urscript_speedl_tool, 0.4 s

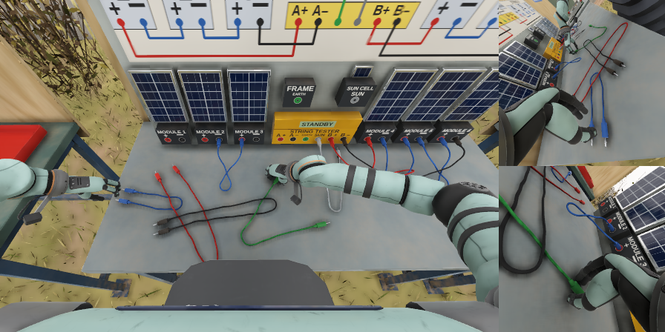R 95 618 374, 8 98 18, -82 -4 58, 26, tips 12 20 104, 18 58 106, 3 59 106. L -414 543 274, -5 99 13, -91 1 -42, 26, tips 13 -20 105, 18 -59 106, 3 -59 105. Base. Head 0 54. Camera 631, 0 82 57, 100 0 0

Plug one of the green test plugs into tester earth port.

speedl(in_tool([0.000, 0.000, 0.000, 0.00, 0.00, 0.00]), a=5) # right
rq_move(210) # right
set_thumb([0.000, 0.014, 0.000]) # right
set_index([-0.001, -0.020, 0.001]) # right
set_middle([-0.001, -0.017, 0.000]) # right
speedl(in_tool([-0.001, 0.000, 0.001, 0.00, 0.00, 0.00]), a=5) # left
rq_move(173) # left
set_thumb([0.000, 0.000, 0.000]) # left
set_index([0.000, 0.000, 0.000]) # left
set_middle([0.000, 0.000, 0.000]) # left
set_base([0.000, 0.000, 0.000])
set_head([0.00, 0.00])
